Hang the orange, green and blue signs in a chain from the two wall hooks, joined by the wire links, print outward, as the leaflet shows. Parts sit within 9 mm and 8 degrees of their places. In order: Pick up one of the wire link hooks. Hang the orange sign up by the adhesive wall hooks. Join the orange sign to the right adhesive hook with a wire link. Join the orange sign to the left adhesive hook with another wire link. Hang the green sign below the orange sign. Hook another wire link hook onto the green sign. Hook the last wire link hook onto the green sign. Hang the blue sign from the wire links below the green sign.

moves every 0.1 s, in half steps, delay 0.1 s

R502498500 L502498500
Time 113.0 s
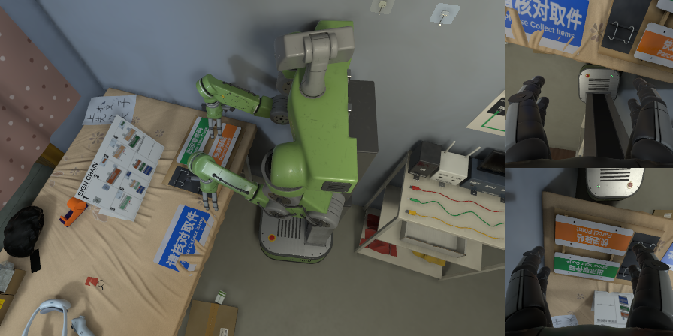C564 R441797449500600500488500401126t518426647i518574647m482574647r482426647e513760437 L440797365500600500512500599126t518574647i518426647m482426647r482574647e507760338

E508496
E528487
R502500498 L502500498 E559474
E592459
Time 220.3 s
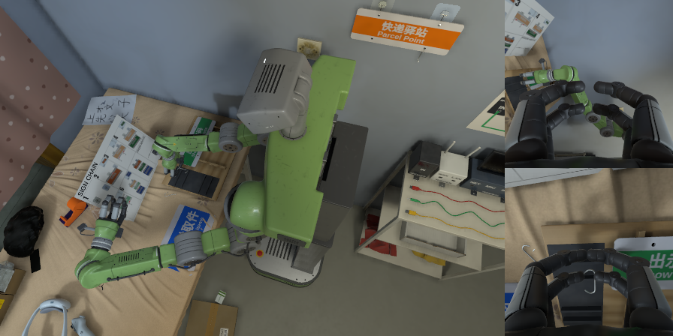C564 R380842415491600502534501594000t518492630i518505630m482515631r482485631e462764409 L366747343513507599525403504010t518514631i518487631m482487631r482514631e433749298

R503462501
R504454501
R502442499500504500500
R501436497497508499500
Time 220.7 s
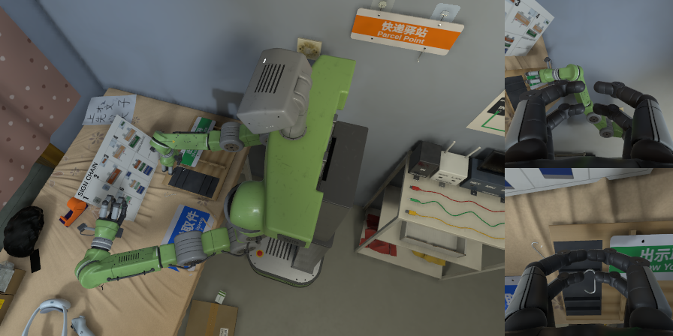C564 R380833415491600502535501594000t518492630i518505630m482515631r482485631e463762408 L366747343513507599525403504010t518514631i518487631m482487631r482514631e433749298

R501436496496514501500
R500440494496520501500t500501499
R501446491496522501500
R501452489494522502500
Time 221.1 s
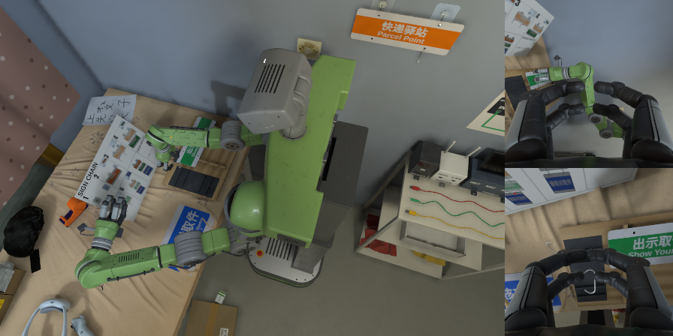C564 R380820413490599501547504588000t518492630i518505630m482515631r482485631e464759408 L366747343513507599525403504010t518514631i518487631m482487631r482514631e433749298

R499456492494524502500
R499454492496524501500
R499456492496522501500
R499456492494522502500
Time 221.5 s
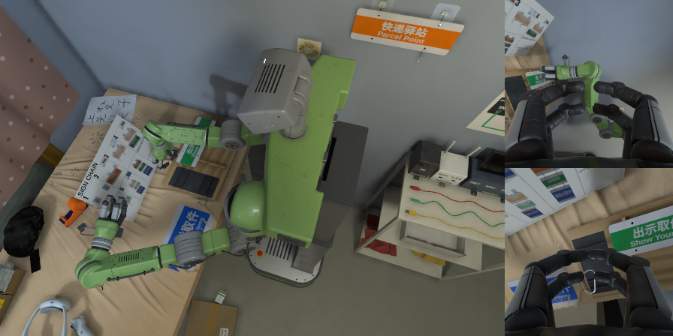C564 R379811411488599500561508579000t518492630i518505630m482515631r482485631e464757408 L366747343513507599525403504010t518514631i518487631m482487631r482514631e433749298

R501456489494522502500
R501456491494522502500
R501458491496522501500
R499456492494524502500
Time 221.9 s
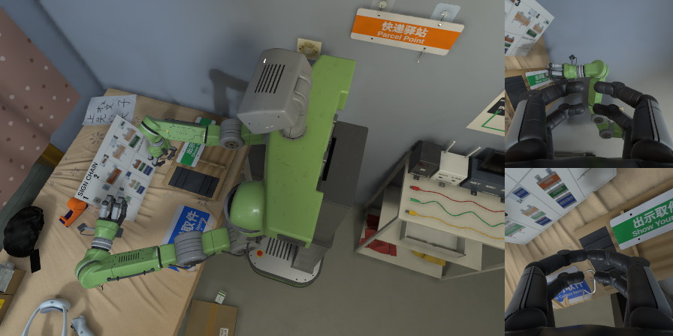C564 R379802409486599498573512567000t518492630i518505630m482515631r482485631e464755407 L366747343513507599525403504010t518514631i518487631m482487631r482514631e433749298

R499456490494524502500
R499456492494522502500
R499456492496522501500
R499456492496522501500 L506500504
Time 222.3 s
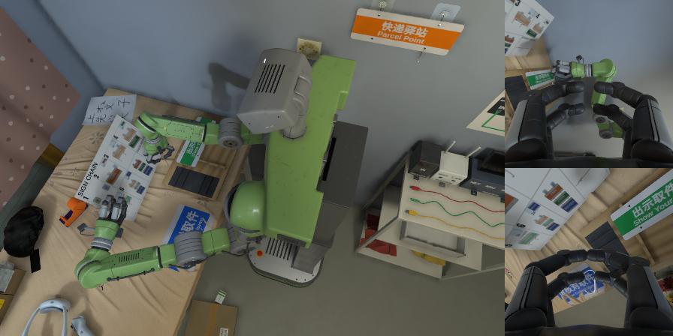C564 R378793407484599497583515554000t518492630i518505630m482515631r482485631e463752407 L366747343513507599525403504010t518514631i518487631m482487631r482514631e433749298

R501454491494522502500 L512510517
R501456491494522502500 L520522533
R501458491497522503500 L531536555
R501456491497522503500 L538546569
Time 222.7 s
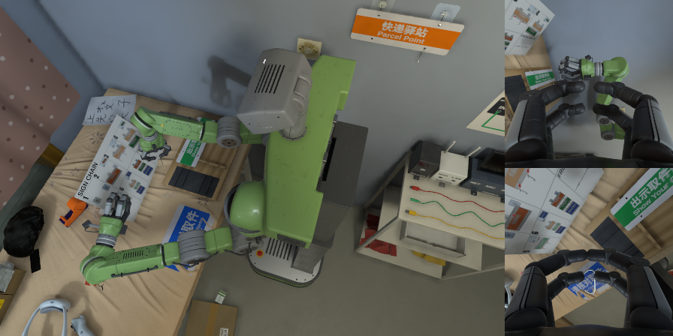C564 R377784404482598496590518539000t518492630i518505630m482515631r482485631e462749406 L370752349513507599525403504010t518514631i518487631m482487631r482514631e438753302

R501456491494524502500 L541554579
R499456492494522502500 L541554579
R499458492494522502500 L539552573
R499458492496522501500 L537548566
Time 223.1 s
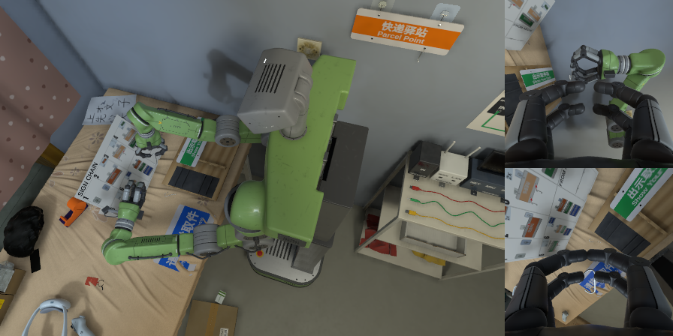C564 R377775402480598496595521522000t518492630i518505630m482515631r482485631e460745405 L378763365513507599525403504010t518514631i518487631m482487631r482514631e447762308

R502464493496518501500 L527536550
R503474495497512503500 L519522532
R501486497498506501500 L511510515
R502494499500502500500
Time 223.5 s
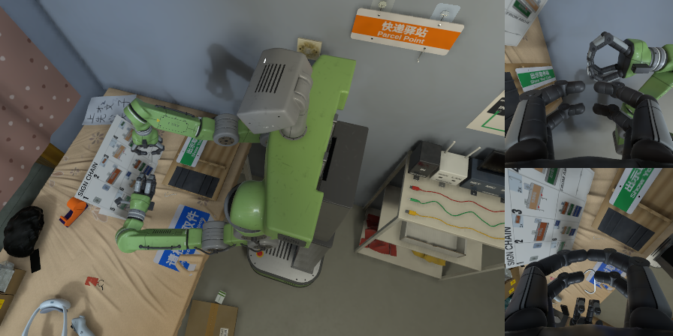C564 R376770401478598496597522512000t518492630i518505630m482515631r482485631e460742404 L382769373513507599525403504010t518514631i518487631m482487631r482514631e451765311

hold
hold
L505496521496498499500
L508496542494498500500
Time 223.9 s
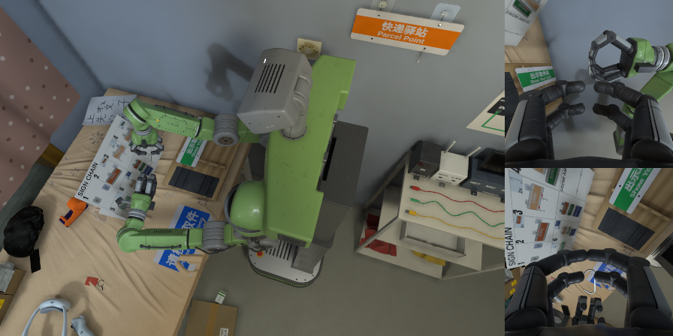C564 R376770401478598496597522512000t518492630i518505630m482515631r482485631e460742404 L382769374513508599524403505010t518514631i518487631m482487631r482514631e451765312

L508496550494498500500
L508496544494498502500
L508498535
L505500528498500501500
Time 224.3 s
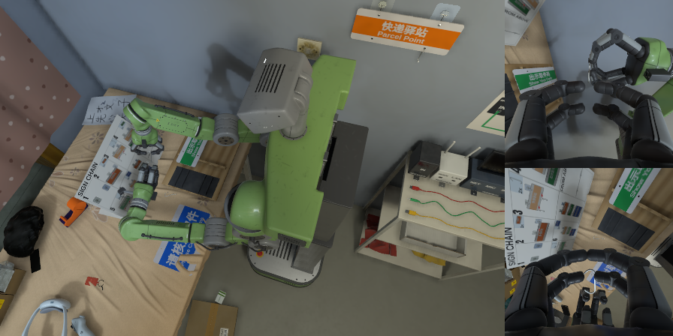C564 R376770401478598496597522512000t518492630i518505630m482515631r482485631e460742404 L383769383512512599525404509010t518514631i518487631m482487631r482514631e453765314

L505500521
L504500520
L504500513
hold
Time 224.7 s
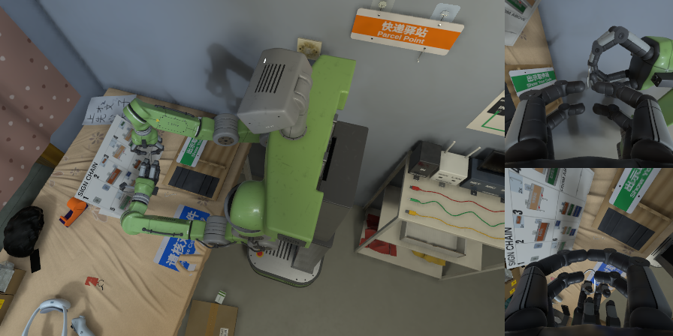C564 R376770401478598496597522512000t518492630i518505630m482515631r482485631e460742404 L383769387512512599525404509010t518514631i518487631m482487631r482514631e452765316

hold
hold
Lt500495500i500505500m500505500r500495500
hold
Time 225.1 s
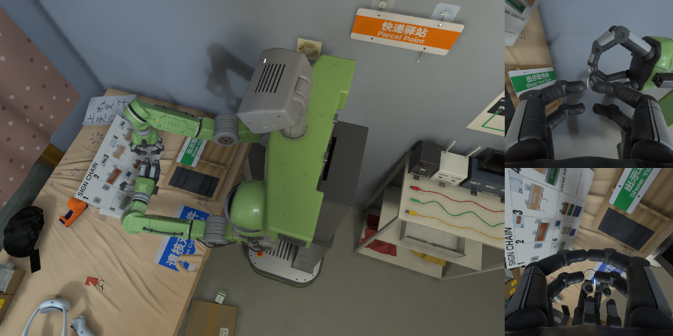C564 R376770401478598496597522512000t518492630i518505630m482515631r482485631e460742404 L383769387512512599525404509009t518513631i518488631m482488631r482513631e453765316

Lt500495500i500505500m500505500r500495500
Lt500496500i500505500m500505500r500494500
Lt500496500i500505500m500505500r500495500
Lt500501500i500501500m500501500r500498500
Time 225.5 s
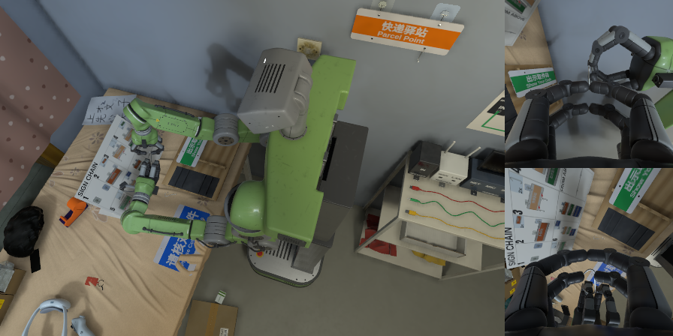C564 R376770401478598496597522512000t518492630i518505630m482515631r482485631e460742404 L383769387512512599525404509000t518507631i518493631m482493631r482507632e453765316

Lt500500498i500503497m500503497r500497497
Lt500498497i500505496m500505496r500495496
hold
Lt500497499r500495497
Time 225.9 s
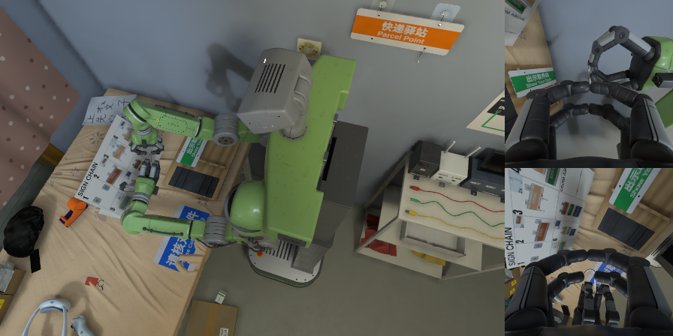C564 R376770401478598496597522512000t518492630i518505630m482515631r482485631e460742404 L383769387512512599525404509000t518508630i518494630m482494630r482506630e453765316

Lt500496499i500505497m500506497r500494497
Li500506497m500507497
Lt500496498i500507496m500507496r500493496
hold
Rt500502499
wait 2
Rt500500499i500499499m500497498
Rt500494500i500507500m500501499r500499499
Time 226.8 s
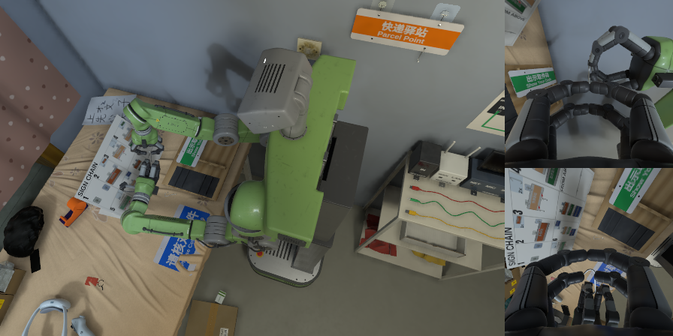C564 R376770401478598496597522512000t518492630i518505630m482515631r482485631e460742404 L383769387512512599525404509000t518507630i518494630m482495630r482506630e453765316

Rt500487501i500516501m500505499r500494500
Rt500486502i500517501m500507500r500493500
Rt500491501
hold
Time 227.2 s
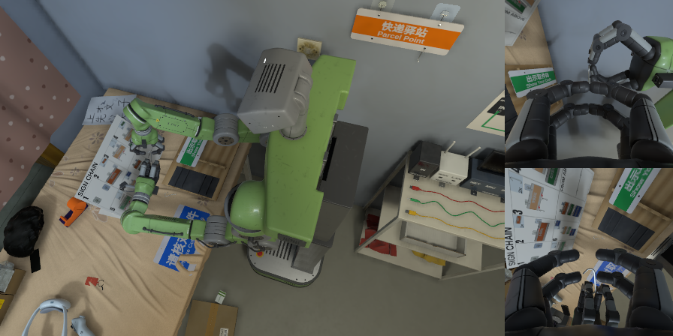C564 R376770401478598496597522512027t518478631i518521631m482521631r482479630e460742404 L383769387512512599525404509000t518507630i518494630m482495630r482506630e453765316

Rt500500499m500501500
hold
R505488503i500499500
R509468503t500501500i500499500
R514450504t500495500i500505500m500505500r500494500
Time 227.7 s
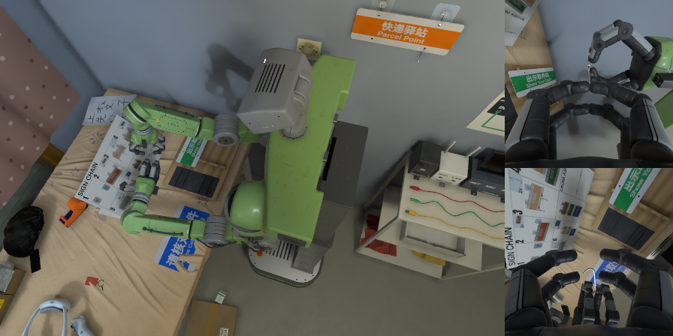C564 R377768401478598496597522512028t518478630i518522631m482522631r482478630e460741404 L383769387512512599525404509000t518507630i518494630m482495630r482506630e453765316

R518438502t500490501i500511501m500511501r500489501
R522458516499504498500t500487507i500516509m500516509r500484509e509462508 Le496502501
R528498539500510494500t500485514i500518516m500518516r500482516e518482517 Le496504501
R530536557499514492500t500485513i500514512m500515512r500485512e518512523
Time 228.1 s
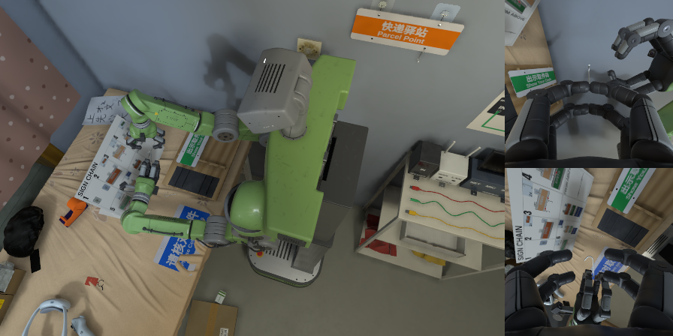C564 R380759404479598497597522510052t518466635i518535636m482535636r482465636e462735406 L383769387512512599525404509000t518507630i518494630m482495630r482506630e452766316

R527552561500514494500t500484508i500517507m500517507r500483507e518526523
R524554558500512494500t500484503i500517502m500517502r500483502e518528521 L501496502499498503500
R524554553500512494500t500480501i500519501m500519501r500481501e513530521 L499486496496494508500e510492499
R525556551500514494500t500482500i500516500m500516500r500484500 L497474491494488515500
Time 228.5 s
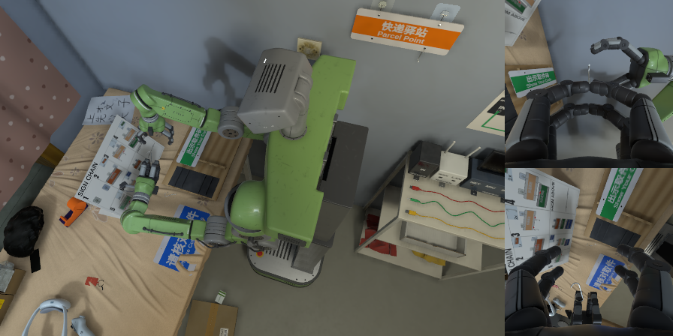C564 R385770416483599498599517501095t518445647i518556647m482556647r482444647e466741411 L383769387511513599526404510000t518507630i518494630m482495630r482506630e453766315

R526554552500514494500 L496462487494482521500
R525556555500514494500t500494500 L495460485492480526500
R524554553500512494500t500498500 L493456485491478528500
R522554554500512494500t500501500 L491454486491478528500
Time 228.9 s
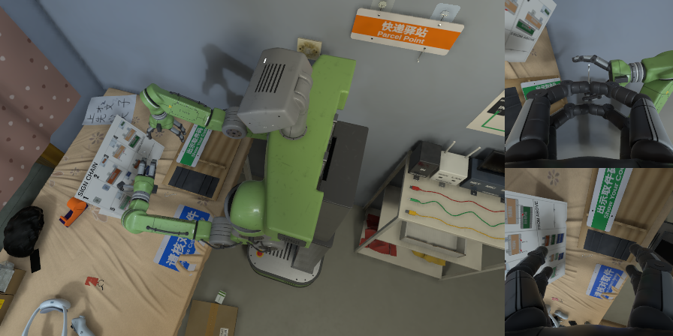C564 R390781427488599499599512491123t518430647i518569647m482569647r482431646e469747415 L381761385496519598539410519000t518507630i518494630m482495630r482506630e460766314

R522554554500514494500t500501500 L489454487492478528500
R524554553500514494500 L489454485492478528500
R523556551500512494500 L490456484491476528500
R523554551501512496500 L493454485491476528500
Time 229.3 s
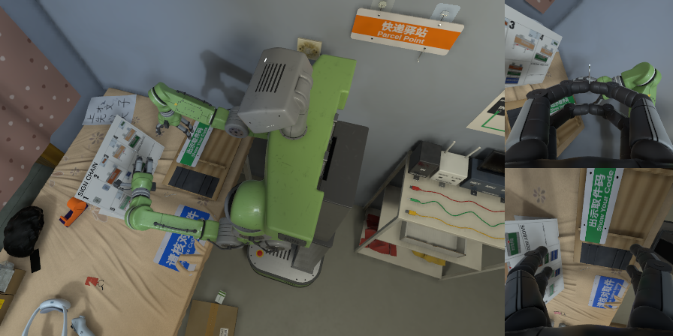C564 R395793438493600499598507481123t518430647i518569647m482569647r482430646e471753419 L377752381475522594552421532000t518507630i518494630m482495630r482506630e466766314

R523554551501512496500 L493454485491478528500
R523556549501512496500 L493454485491478528500
R520560546501512496500 L491456486491478528500
R518556540501510496500 L491456486492478528500
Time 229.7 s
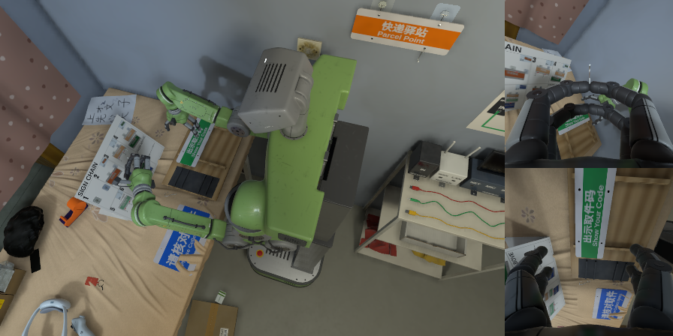C564 R399806449497600499596503473123t518430647i518569647m482569647r482430646e472758423 L375743378456522587561436547000t518507630i518494630m482495630r482506630e470766314

R515550533501508496500 L490456484493476530500
R512544523501506497500 L490456484491476528500
R510542518502506499500 L490456484491478528500
R509542514502504499500 L491456486491478528500
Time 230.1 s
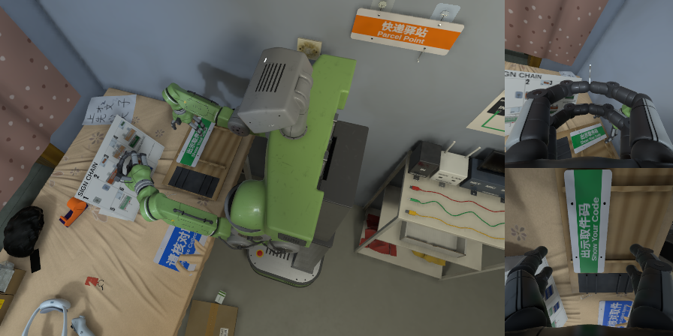C564 R402817456500600499595500467123t518430647i518569647m482569647r482430646e473761425 L372733375438516577563452561000t518507630i518494630m482495630r482506630e473767314

R505542509 L490458484491476530500
R504544505 L490456484491476530500
R503546501 L489456485492476528500
R502544499 L489456487492478528500
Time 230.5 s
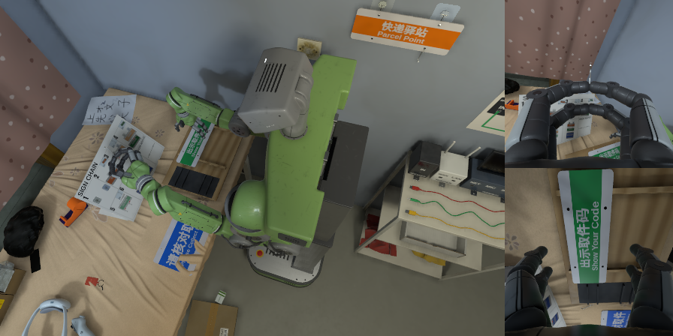C564 R403826458500600500594500466123t518430647i518569647m482569647r482430646e473764426 L369724371424506565561470574000t518507630i518494630m482495630r482506630e475768315

R501538497 L491456486491478528500
R501526497 L490452484491476530500
L490448484491476530500
R502502499 L490436484492478528500
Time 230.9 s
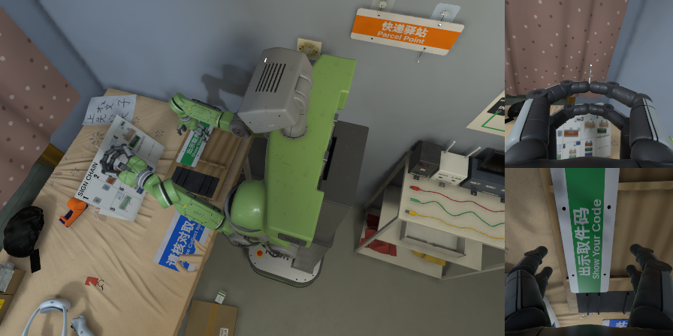C564 R402833458500600500594500466123t518430647i518569647m482569647r482430646e473766426 L366714368415493551552487585000t518507630i518494630m482495630r482506630e474769316

L491422486492480526500
L492412490494484521500
L497412492497490511500
L501424496
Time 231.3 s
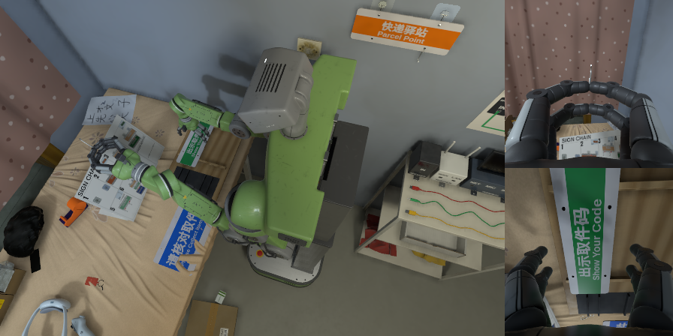C564 R402834458500600500594500466123t518430647i518569647m482569647r482430646e473766426 L363698366411481541542500591000t518507630i518494630m482495630r482506630e467765320

L504442499
L504466499
L504486499
hold
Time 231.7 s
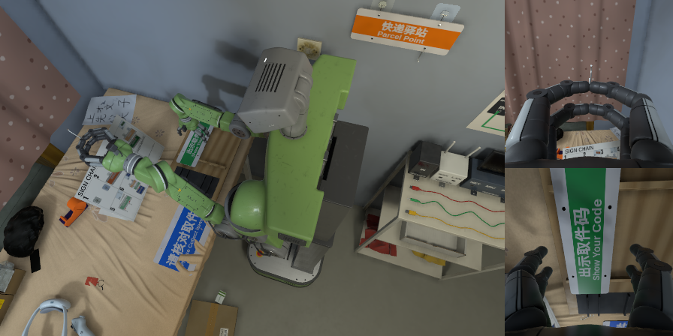C564 R402834458500600500594500466123t518430647i518569647m482569647r482430646e473766426 L363688366410481540541500591000t518507630i518494630m482495630r482506630e463760321

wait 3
L503498497
R501498497 L503498495
hold
hold
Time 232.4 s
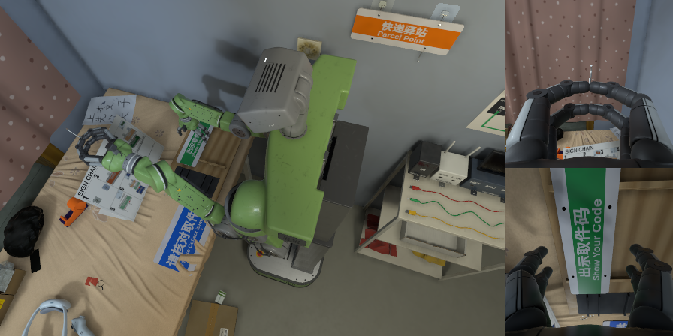C564 R402833458500600500594500466123t518430647i518569647m482569647r482430646e473766425 L363687365410481540541500591000t518507630i518494630m482495630r482506630e463760321

hold
R501518497 L502500499
R499536498
R499544498
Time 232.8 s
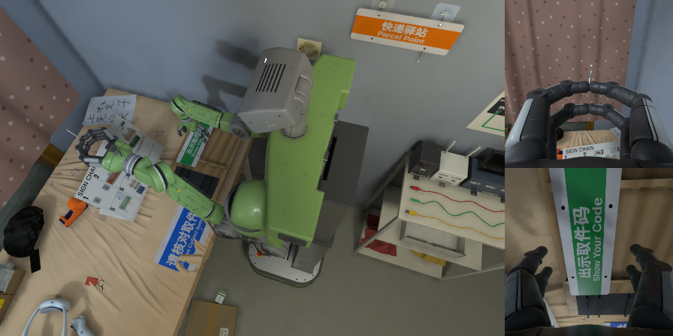C564 R402837457500600500594500466123t518430647i518569647m482569647r482430646e472767426 L363688365410481540541500591000t518507630i518494630m482495630r482506630e463760321

R499540498
R501534497
R502526499
R502524499
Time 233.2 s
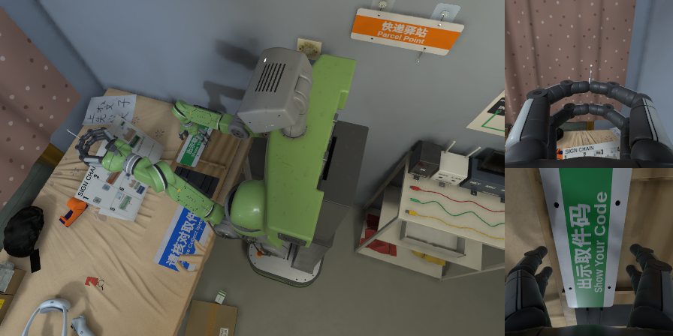C564 R402845457500600500594500466123t518430647i518569647m482569647r482430646e471769426 L363688365410481540541500591000t518507630i518494630m482495630r482506630e463760321

R502522499
R501512497
R502504499
R502500499
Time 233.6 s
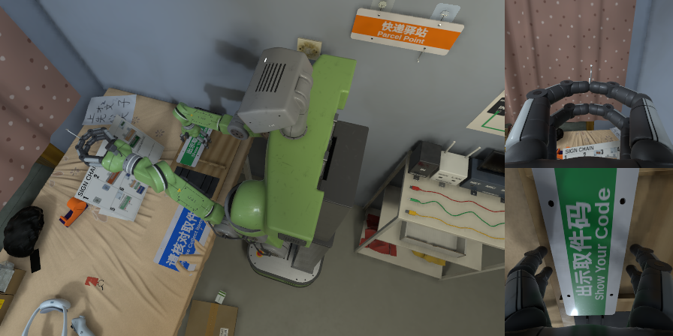C564 R402848457500600500594500466123t518430647i518569647m482569647r482430646e471769426 L363688365410481540541500591000t518507630i518494630m482495630r482506630e463760321

Rt500503500i500498500m500497500r500503500
Rt500508500i500492500m500492500r500509500
Rt500511500i500488500m500488500r500512500
Rt500510500i500489500m500488500r500512500
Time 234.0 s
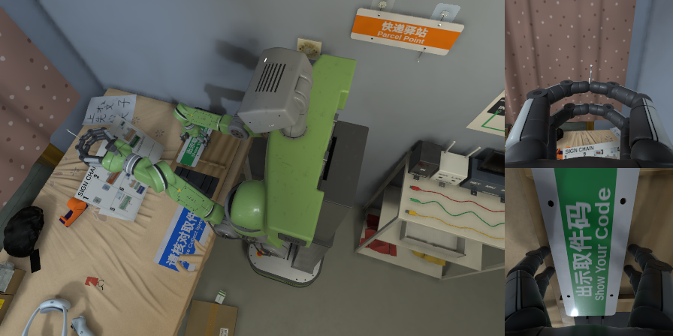C564 R402848457500600500594500466108t518438647i518562647m482562647r482438646e471769426 L363688365410481540541500591000t518507630i518494630m482495630r482506630e463760321

Rt500504500i500501500m500499500r500501500
Rt500504502i500487502m500486502r500514502
Rt500514503i500471502m500471502r500529502
Rt500522502i500459499m500459499r500540499
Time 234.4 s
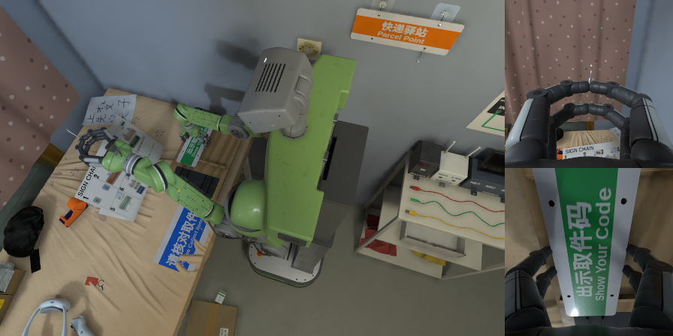C564 R402848457500600500594500466105t518439647i518560647m482560647r482439646e471769426 L363688365410481540541500591000t518507630i518494630m482495630r482506630e463760321

Rt500523502i500462499m500461499
Ri500464499m500463499
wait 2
R502480499
R502462499
R500448500
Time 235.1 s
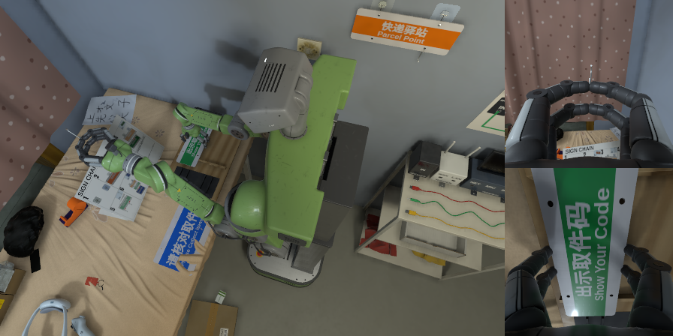C564 R402846457500600500594500466104t518439648i518559647m482559647r482440646e472769426 L363688365410481540541500591000t518507630i518494630m482495630r482506630e463760321

R502444499
R502426499
R502408499
R501394497501502504500
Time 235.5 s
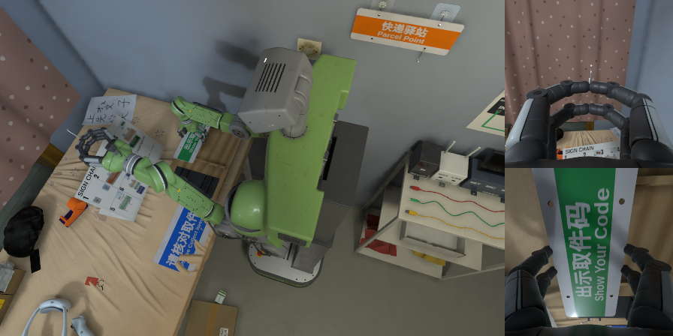C564 R402833457499600500594501466104t518439648i518559647m482559647r482440646e473766425 L363688365410481540541500591000t518507630i518494630m482495630r482506630e463760321

R504390494504504507500
R509386489507504515500
R510384486511506520500
R513386483515506525500
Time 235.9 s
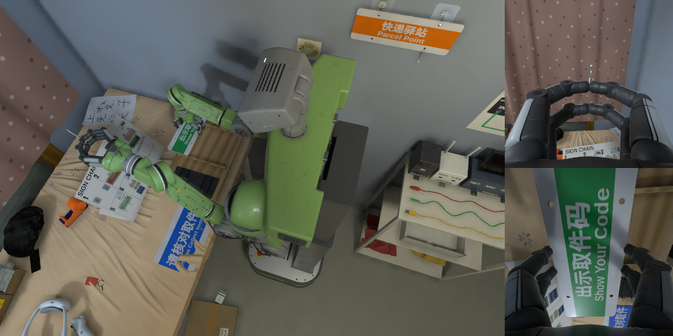C564 R402809456491599505593510464104t518439648i518559647m482559647r482440646e479763422 L363688365410481540541500591000t518507630i518494630m482495630r482506630e463760321

R513386483515508527500
R513390481516508528500
R513390481519508532500
R515392480519508532500
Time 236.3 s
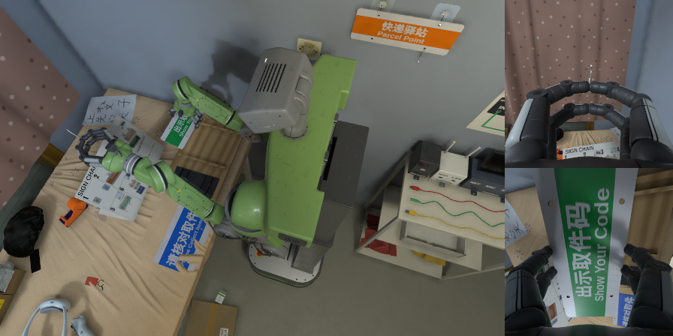C564 R404786453471594517586534462104t518439648i518559647m482559647r482440646e487763417 L363688365410481540541500591000t518507630i518494630m482495630r482506630e463760321

R515394480517510532500
R515394480518510534500
R513394481520510533500
R513394481519508532500
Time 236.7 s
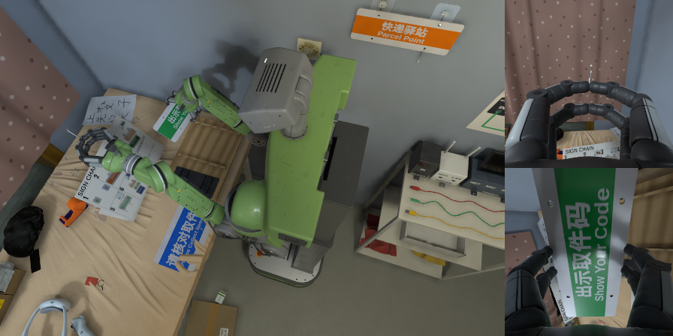C564 R407763449451581532572559463104t518439648i518559647m482559647r482440646e493764412 L363688365410481540541500591000t518507630i518494630m482495630r482506630e463760321

R513394481519508532500
R515394480520510533500
R515396480520510533500
R513396481520508533500
